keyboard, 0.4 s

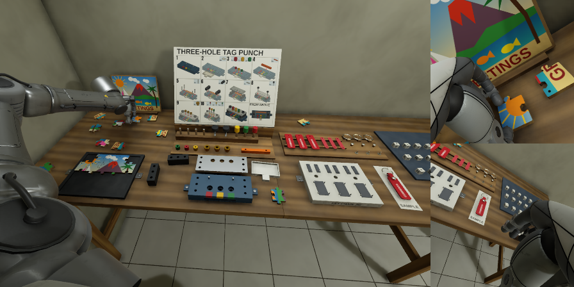R 576 335 94, 0 100 0, 34 0 94, 104, tips 9 -10 133, 25 112 135, 7 113 135, -11 113 131. L -394 527 765, 0 100 0, 7 0 -100, 20, tips 15 -24 122, 18 -74 123, 7 -47 75, -11 -44 66. Base. Head 28 42. Camera 1384, 0 67 74, 100 0 0

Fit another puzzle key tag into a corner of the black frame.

L> r17 s1 x15 thumb 1 -4 -1 index 0 4 -1 middle 0 -1 -2 ring 0 -2 -4
